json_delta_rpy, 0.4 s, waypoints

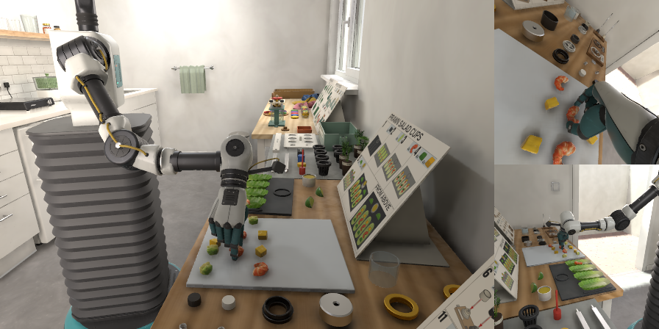R 415 -612 25, 0 0 -100, -32 -95 0, 21, tips 15 22 124, 15 70 125, 6 44 66, -10 41 58, -21 40 53. Base. Camera 353 -1228 434, 14 94 -32, 99 -15 -2

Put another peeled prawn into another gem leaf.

{"arm": {"position": {"x": 3.6, "y": 16.1, "z": 26.2}, "rotation": {"roll": 0.1, "pitch": 0.0, "yaw": 3.0}, "grip": 0.06, "thumb": {"thumb_x": 0.9, "thumb_y": 11.2, "thumb_z": -2.1}, "index": {"index_x": 1.6, "index_y": -10.7, "index_z": -2.7}, "middle": {"middle_x": 0.0, "middle_y": 1.0, "middle_z": -3.0}, "ring": {"ring_x": -0.1, "ring_y": 0.4, "ring_z": -1.5}, "little": {"little_x": 0.0, "little_y": 1.1, "little_z": -1.6}}, "base": {"forward": 0.0, "left": -0.1, "turn_left": 0.0}}
